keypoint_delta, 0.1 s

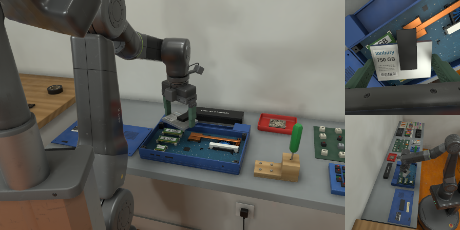R -4 513 935, -1 100 0, 69 1 -72, 99. Base. Camera 1438, -3 47 88, 100 5 0

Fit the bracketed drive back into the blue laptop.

R533500462497500480508498521 B500500500
